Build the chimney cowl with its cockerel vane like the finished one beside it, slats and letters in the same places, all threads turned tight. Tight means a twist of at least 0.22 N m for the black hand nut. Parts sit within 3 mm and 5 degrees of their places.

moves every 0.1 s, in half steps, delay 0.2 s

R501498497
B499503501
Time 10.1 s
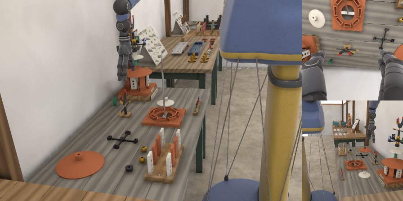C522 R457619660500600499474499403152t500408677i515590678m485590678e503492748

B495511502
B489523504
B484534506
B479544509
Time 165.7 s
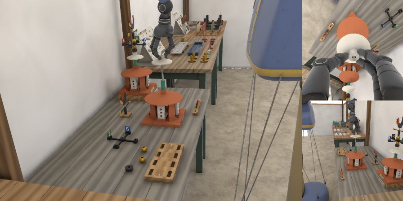C522 R507598658489598517409497458020t500479676i515521678m485521678e568469726

R503566496510500506500e456540485
R503564496509500504500e459540486
R503558496507500505500e467538488
R504552498506500503500e468536487
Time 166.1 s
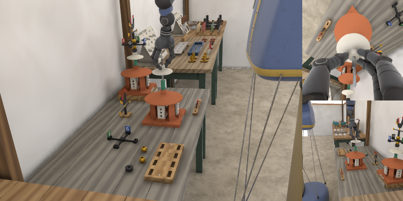C522 R507612657487596523409497458020t500479676i515521678m485521678e558475722

R504534498e484526495
R502520499
R502508499501500502500
hold
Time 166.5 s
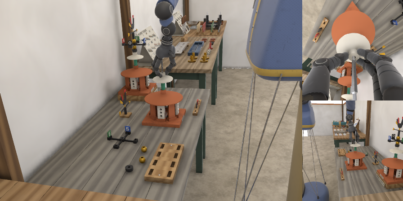C522 R507622657485595526409497458020t500479676i515521678m485521678e551481719

hold
R502498499
Rt500510496i500491497m500492497
R502500499t500503499i500497499m500497499
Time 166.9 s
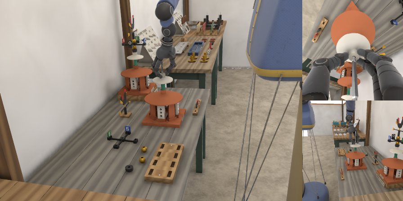C522 R507623657485595526409497458020t500479676i515521677m485521678e551482719

Rt500499500i500501500m500501500
Rt500498500i500502500m500502500
R503496496t500497500i500504501m500503500
R503484494t500496500i500505501m500504500
R507472487t500487500i500514501m500513500
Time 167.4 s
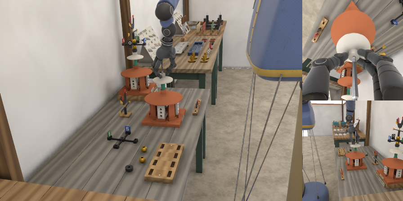C522 R507623657485595526409497458023t500477676i515522677m485523678e551482719

R516466462i500511500m500511500
R527470436502498499500i500507500e456478464
R527478422502492499500e445482457
R519488420499484498500e452492460
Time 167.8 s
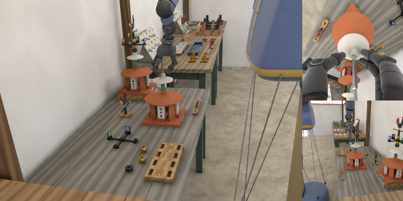C522 R508619655484595526409497458045t500466676i515533678m485533678e549480718

R503506419495472496500e461510469
R487518416494464497500e461522469
R474530412494462497500e454532465
R467536409494462494500e450538461
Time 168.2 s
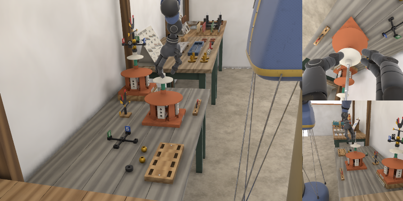C522 R512617638483596523415497447050t500463676i515535678m485536678e537477707

R460540403494462494500e448540457
R459542402495462496500e451542458
R459544402495462496500e452544453
R458544404495462496500e456544451
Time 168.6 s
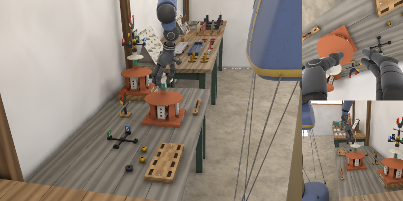C522 R505625619481597515432499426050t500463676i515535678m485536678e524484696

R457544405495462496500e459544452
R457544405494462494500e460544451
R455544406497462495500e459544445
R455546406497464495500e459540436
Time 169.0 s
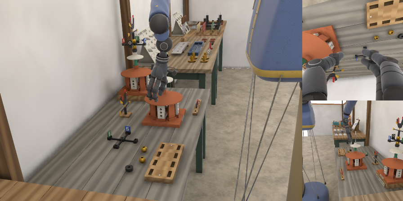C522 R496635599482598508455499411050t500463676i515535678m485536678e513492683

R457546405497464495500
R455546406497464495500
R458544407497464495500
R456544408500464496500
